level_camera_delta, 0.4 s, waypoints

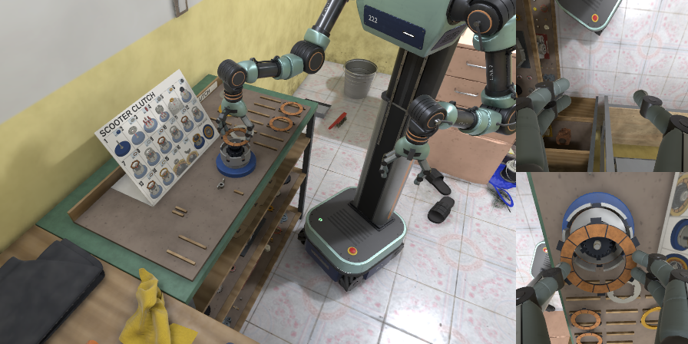R -88 797 982, -1 100 1, -90 -1 43, 75, tips 0 -48 146, 12 44 147, -12 44 147. L 426 781 751, -1 100 0, 91 1 -42, 78, tips 0 48 145, 12 -47 147, -12 -47 147. Base. Camera 940, -1 71 70, 100 1 0

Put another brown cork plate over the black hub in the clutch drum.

R494502477499501500485t500512500i500491500m500491500 L500500500500500500501t500500500i500499500m500499500 B500500500
